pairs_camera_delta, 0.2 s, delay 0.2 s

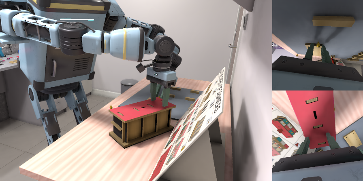R 88 37 814, -3 94 33, -59 -28 76, 57. L 123 25 1116, -36 92 -13, 78 23 -58, 25. Base. Camera 426, 3 -94 -33

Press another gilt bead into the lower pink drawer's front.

R: position x=+0 y=+0 z=+0 | L: position x=+0 y=+4 z=+2 rotation rx=+0.0 ry=+0.0 rz=-0.1 grip=-25 | base forward=+0 left=+0 turn_left=+0.0
